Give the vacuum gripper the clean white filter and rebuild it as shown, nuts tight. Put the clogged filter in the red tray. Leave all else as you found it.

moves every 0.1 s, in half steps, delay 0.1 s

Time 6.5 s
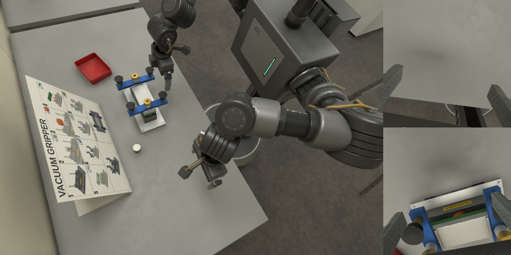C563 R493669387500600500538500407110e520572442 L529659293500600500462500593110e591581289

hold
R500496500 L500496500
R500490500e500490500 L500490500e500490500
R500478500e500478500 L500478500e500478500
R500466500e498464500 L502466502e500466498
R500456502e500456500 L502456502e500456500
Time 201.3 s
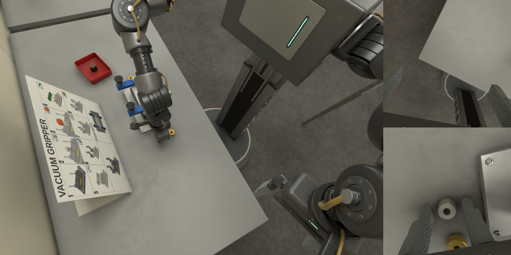C563 R492708338500600500455500589038e472603383 L557604255500600500433500574110e616525273

hold
hold
R500500500500500500475
hold
hold
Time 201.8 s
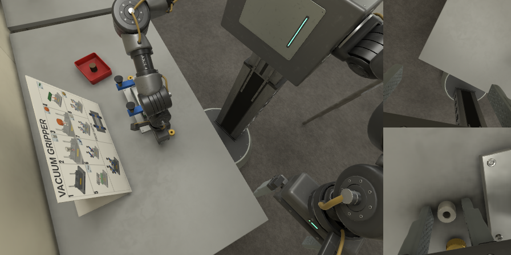C563 R492709338500600500455500589038e472604383 L557604255500600500433500574110e616525273

hold
hold
hold
R500496500
R500478500
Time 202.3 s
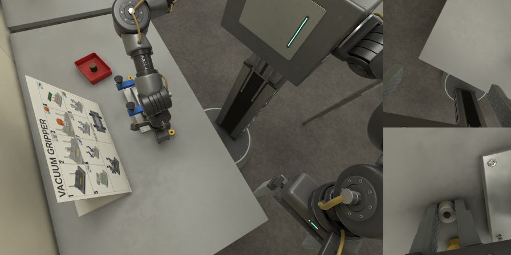C563 R492709338500600500455500589021e472604383 L557604255500600500433500574110e616525273

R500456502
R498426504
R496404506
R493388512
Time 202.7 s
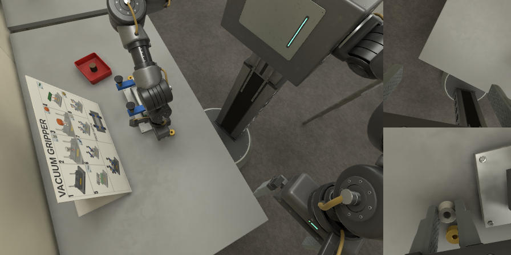C563 R492697338500600499455501589021e468595385 L557604255500600500433500574110e616525273

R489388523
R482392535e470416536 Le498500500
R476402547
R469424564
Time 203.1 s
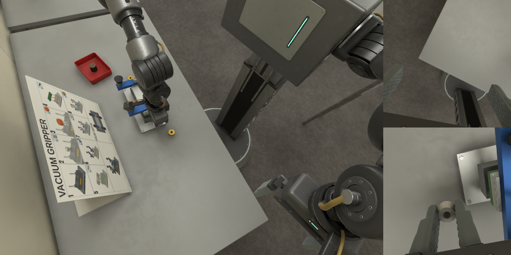C563 R489676344500600499455501589021e462580392 L557604255500600500433500574110e616525273

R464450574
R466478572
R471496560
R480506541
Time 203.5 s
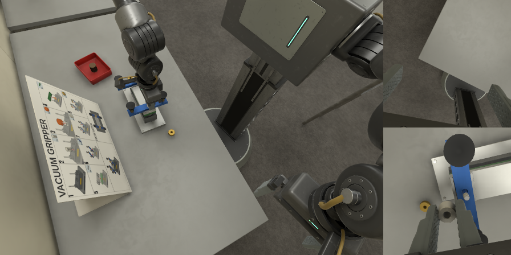C563 R483669356500600499455501589022e456575403 L557604255500600500433500574110e616525273

R485508527
R493506512
hold
hold
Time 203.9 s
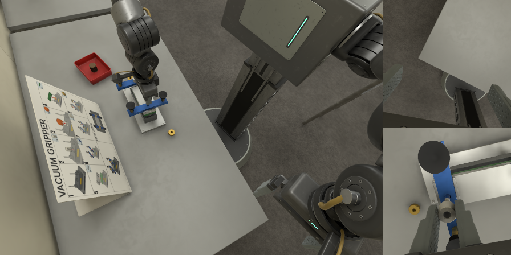C563 R480671360500600500455500589021e454576408 L557604255500600500433500574110e616525273

hold
R500502500
R500504500
R500508500
R500508500
R500510500
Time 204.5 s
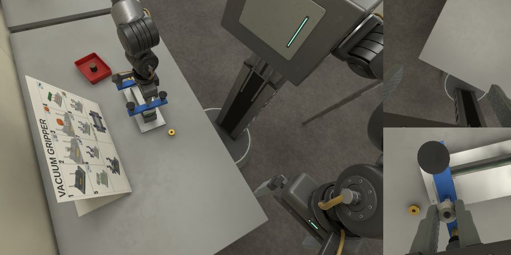C563 R480672360500600500455500589021e454577408 L557604255500600500433500574110e616525273

R500510500
R500512500
R500512500
R500512500
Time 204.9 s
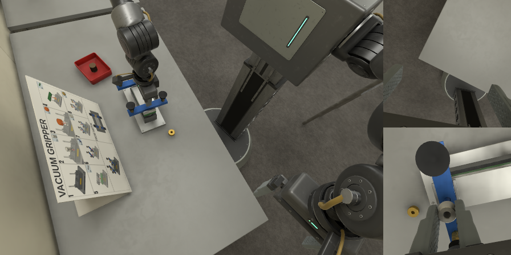C563 R480674360500600500455500589021e454578408 L557604255500600500433500574110e616525273

R500510500
R500510500
R502512500
R500512502
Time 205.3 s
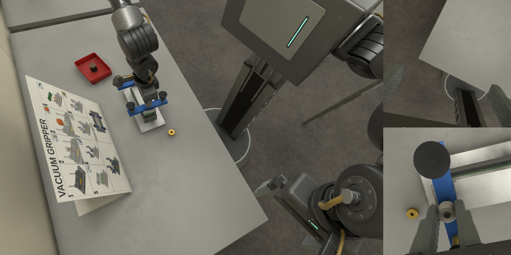C563 R480676360500600500455500589021e454580408 L557604255500600500433500574110e616525273

R500512502
R500510500
R500510500
R500510500
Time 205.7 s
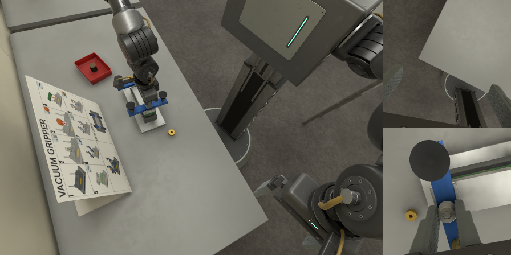C563 R480678360500600500455500589021e454582407 L557604255500600500433500574110e616525273

R500512500
R500510500
hold
hold
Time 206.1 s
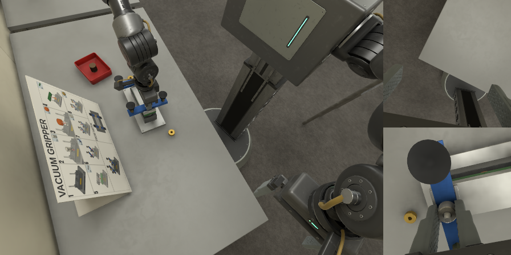C563 R480680360500600500455500589021e454583407 L557604255500600500433500574110e616525273

R500502502500500500523
hold
hold
hold
R500500500
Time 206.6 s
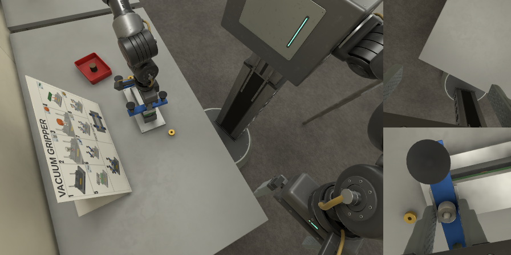C563 R480680360500600500455500589037e454583407 L557604255500600500433500574110e616525273

hold
R500488500
R500468500e500474502
R496448508e497458512
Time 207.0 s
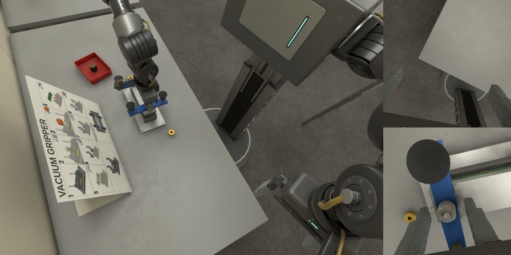C563 R480678360500600500455500589044e454581408 L557604255500600500433500574110e616525273

R487438525e490448533
R477438551
R464446576
R455462595
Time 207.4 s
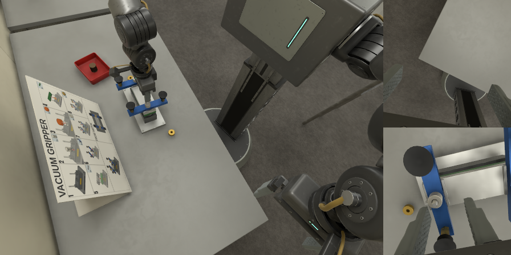C563 R477668366500600500455500589044e452574413 L557604255500600500433500574110e616526273

R449478603
R449494603
R449510603e490504611
R451526599
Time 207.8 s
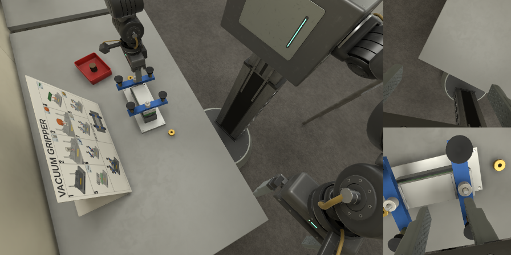C563 R468664386500600500455501589044e448571435 L557604255500600500433500574110e616526273

R453540595
R458558586
R462574578
R469588564
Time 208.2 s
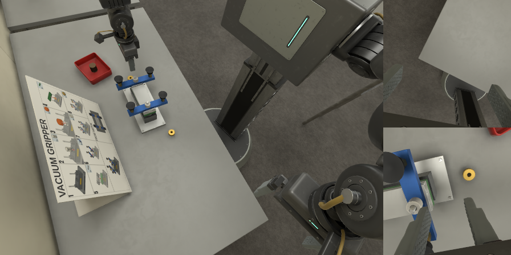C563 R458675405500600500455500589044e447578458 L557604255500600500433500574110e616525273

R476598547
R484600533e502550508
R489590519e502548496
R495572510e502540494
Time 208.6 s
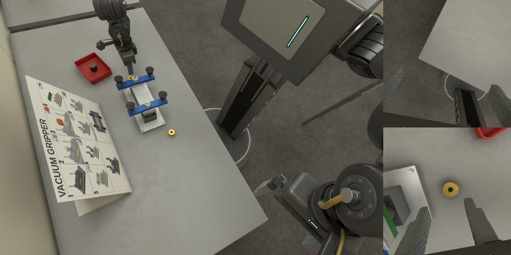C563 R455693412501600500455500589044e448588461 L557604255500600500433500574110e616525273

R498552504e501532490
R500530502
hold
hold
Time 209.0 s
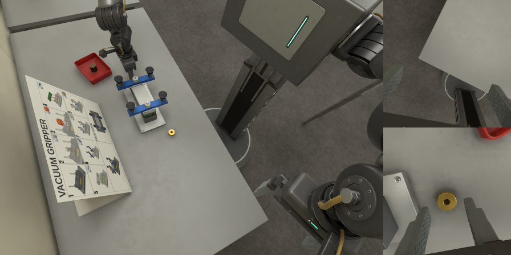C563 R454701413500600500455500589044e448592460 L557604255500600500433500574110e616525273

hold
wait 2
R500514500
R500526500
R500534500
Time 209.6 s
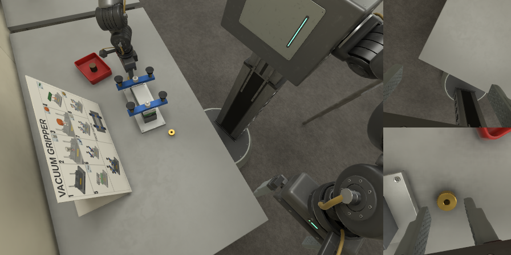C563 R454701413500600500455500589044e448592460 L557604255500600500433500574110e616525273

R500530500
R500528500
R500522500
R502514500
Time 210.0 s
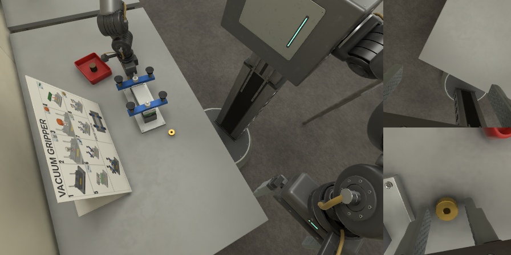C563 R454707413500600500455500589044e448596458 L557604255500600500433500574110e616525273

hold
hold
hold
R500498500500500500474
hold
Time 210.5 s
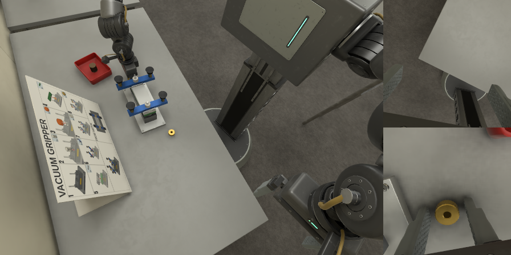C563 R455709413500600500455500589044e448597458 L557604255500600500433500574110e616525273

hold
R500500500
hold
hold
R500488500
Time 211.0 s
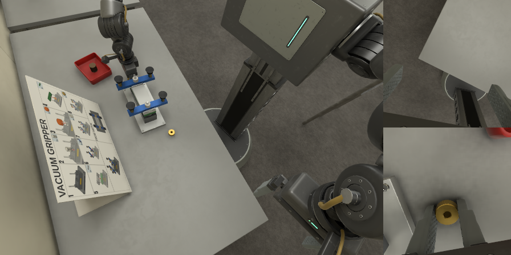C563 R454709413500600500455500589027e448597458 L557604255500600500433500574110e616525273

R500464498500496500500
R504432492500478500500
R509404483500448500500
R513394475500418500500e494428492
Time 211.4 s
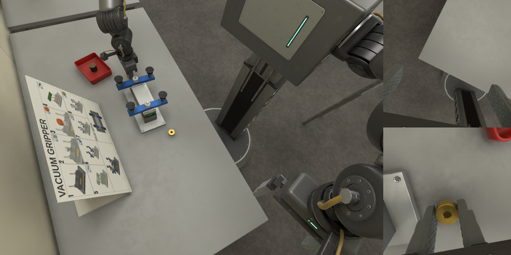C563 R455698411500600499443500582027e448591460 L557604255500600500433500574110e616525273

R516400469502394500500
R518416465502382500500
R520428463502376500500
R518442463500378500500
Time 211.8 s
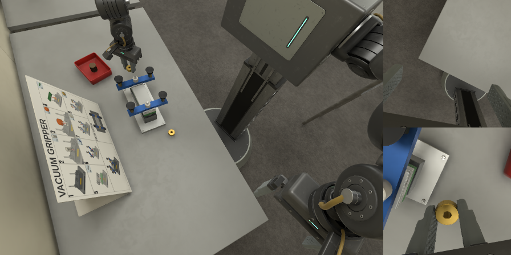C563 R458681405500600500403500522027e447579456 L557604255500600500433500574110e616525273

R518450463500376500500e500460460
R518458463500378500500e500458460
R520462463502376500500
R518468463502380500500
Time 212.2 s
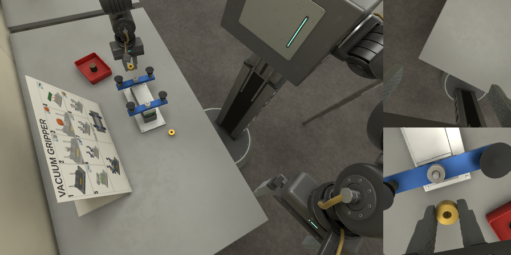C563 R461673399500600500412499452027e447573450 L557604255500600500433500574110e616525273

R518476463500382498500
R516486467500394498500
R513494473500408498500e502488468
R509502481500434500500e503492472
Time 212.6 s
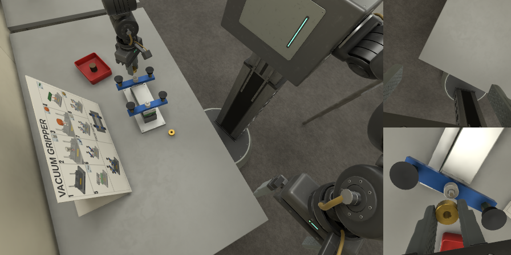C563 R465669392500600500468500405027e447569443 L557604255500600500433500574110e616525273

R505510488500458500500
R504514494500478500500
R502508498500490500500
hold
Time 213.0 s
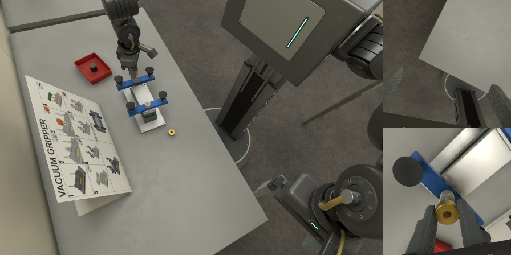C563 R466671390500600501495501400027e448569438 L557604255500600500433500574110e616525273

hold
hold
R500500500
R500502500
R500506500
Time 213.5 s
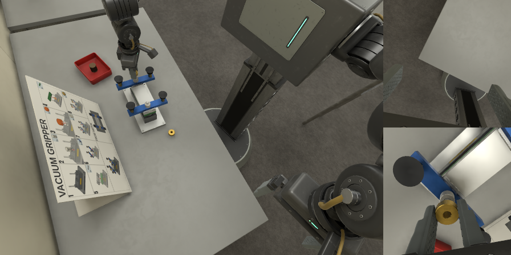C563 R466671390500600500495500400027e448569438 L557604255500600500433500574110e616525273

R500508500
R500510500
R500512500
R500512500
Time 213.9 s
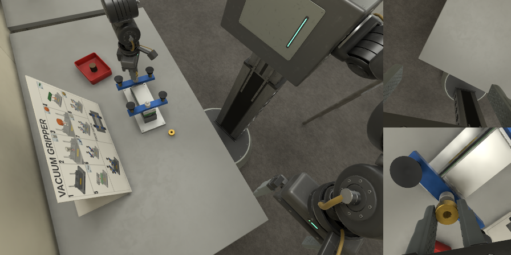C563 R466673390500600500495500400027e447571438 L557604255500600500433500574110e616525273

R500512500
R500510500
R500508500
hold
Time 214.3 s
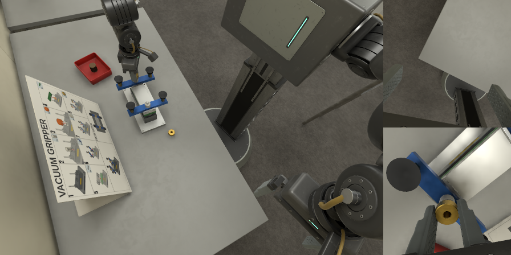C563 R466675390500600500495500400027e447572437 L557604255500600500433500574110e616525273

hold
R498504500500546500500
R498504500500594500500
R498504500500626500500e498512506
R498504500500630502500
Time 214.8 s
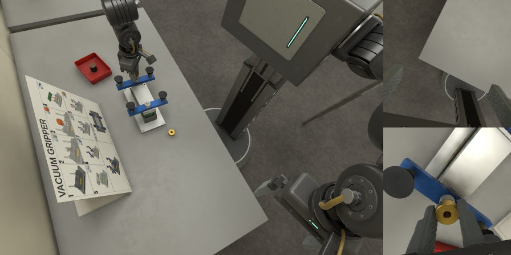C563 R466675390500600500469500405027e447573438 L557604255500600500433500574110e616525273

R498504500500630502500
R498504500500632500500e498508506
R500504500500630500500
R500504500500630500500
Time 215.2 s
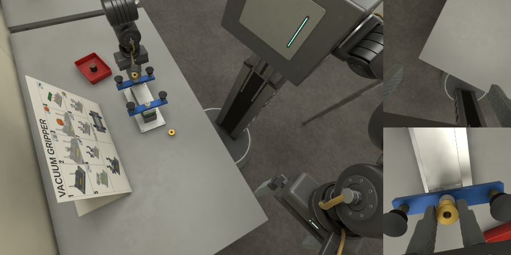C563 R466675390500600500404500471027e447575439 L557604255500600500433500574110e616525273

R500504500500630500500
R500504500500630500500e500512502
R500504500500630500500
R500504500500632500500
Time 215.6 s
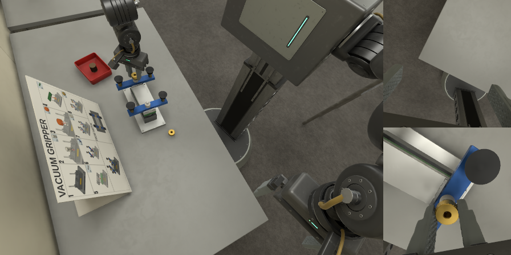C563 R466675390500600500415500552027e447577440 L557604255500600500433500574110e616526273

R500504500500630500500e500506500
R500504500500630500500
R500504500500630500500
R500504500500632500500
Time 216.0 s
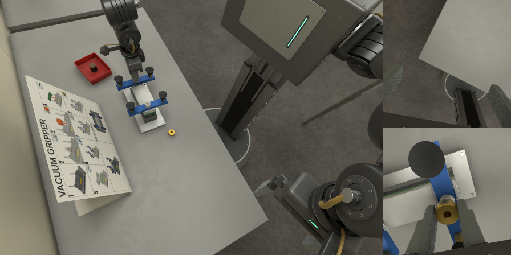C563 R466675390500600500483500599027e447578441 L557604255500600500433500574110e616525273

R500504500500630500500
R500504500500632500500e500508500 Le500502500
R500504500500632500500
R500504500500630500500
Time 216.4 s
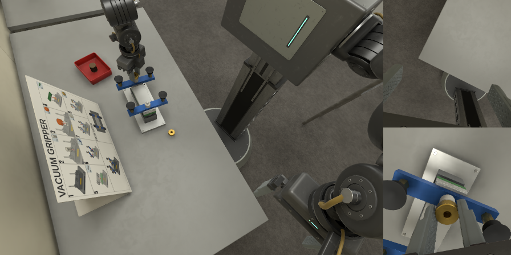C563 R466675390500600500564500577027e446580441 L557604255500600500433500574110e616526273

R500504500500630500500
R500504500500628500500e498510502
R500504500500628500500
R500504500500630500500
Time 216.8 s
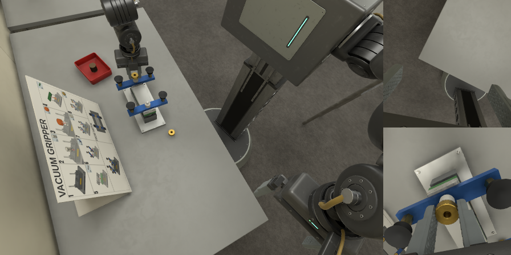C563 R466675390500600500600500503027e446582442 L557604255500600500433500574110e616526273

R500504500500630498500e498506502
R500504500500622500500
R500504500500584500500
hold
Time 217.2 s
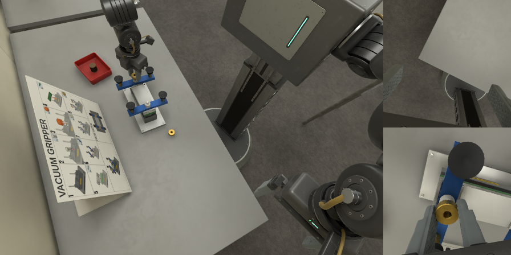C563 R466675390500600500571500430027e446583442 L557604255500600500433500574110e616526273

R500504500500510500500
hold
hold
hold
